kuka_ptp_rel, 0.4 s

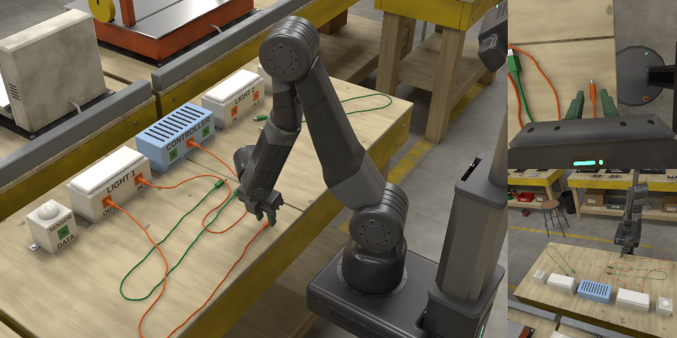R joints -19 36 124 -31 28 136, 380 -8 888, 0 -26 -97, -100 -3 0, 30. Torso joints 488. Base. Camera -352 974 1987, 49 -63 -61, -80 -60 -2

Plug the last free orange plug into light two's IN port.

PTP_REL {A1 0.90, A2 1.57, A3 0.73, A4 -2.36, A5 -2.58, A6 2.35}
